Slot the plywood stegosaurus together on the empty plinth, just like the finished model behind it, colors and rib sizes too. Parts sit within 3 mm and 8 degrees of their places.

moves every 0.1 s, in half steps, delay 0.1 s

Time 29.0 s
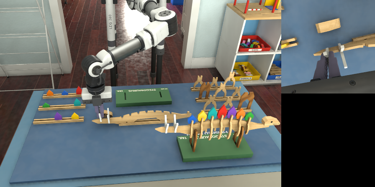C536 R455669437505600501599495509005e522592492

R494518500503500482500
R496518500503500484500
R498516500500500490500
R500516500
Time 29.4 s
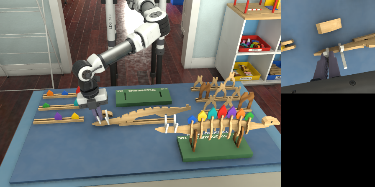C536 R454672437516599502598484509005e514593490

R502516500
R502516500
R502514500
hold
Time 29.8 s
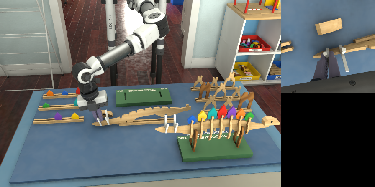C536 R455675437517599502598483509005e514594490

hold
R500498500500500504500
R502492500500500508500
R504486500499500514500
R504484500499500518500
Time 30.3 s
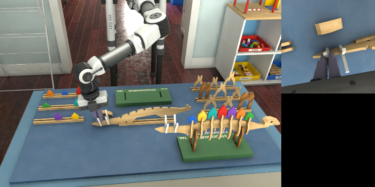C536 R455674437514599501599486509005e516594491

R504486502499500520500
R506488502497500518500
R504492500497500512500
R502496500500500504500
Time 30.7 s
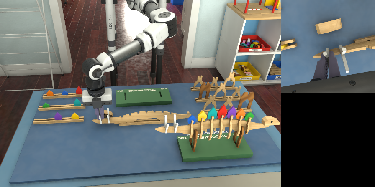C536 R456671437499600500600501509005e525594494

hold
hold
hold
R500500500500500500510
hold
